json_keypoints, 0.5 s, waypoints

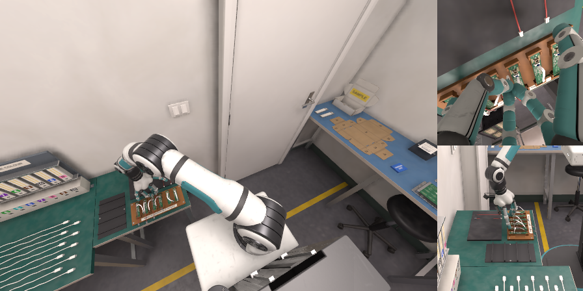R 486 362 864, -28 -20 -94, -93 -20 32, 0, tips 0 -6 143, 89 -29 145, 7 6 144, -6 5 144, -90 -29 145. Base. Camera 13 159 1731, 58 -26 -77, -40 -92 0
{"arm": {"points": [519.5, 386.0, 976.8, 495.0, 363.7, 861.0, 476.5, 359.6, 867.4], "thumb": [0.0, -6.2, 142.7], "index": [89.3, -28.8, 144.7], "middle": [6.5, 5.7, 143.8], "ring": [-6.0, 5.4, 143.6], "little": [-89.8, -29.3, 144.8]}, "base": [0.0, 0.0, 0.000]}

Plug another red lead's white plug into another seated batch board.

{"arm": {"points": [500.8, 383.7, 976.7, 489.3, 357.2, 859.8, 470.4, 352.7, 864.4], "thumb": [0.0, -5.2, 141.9], "index": [89.1, -28.7, 144.8], "middle": [3.8, 5.1, 143.0], "ring": [-3.6, 4.4, 142.7], "little": [-89.5, -29.3, 144.9]}}
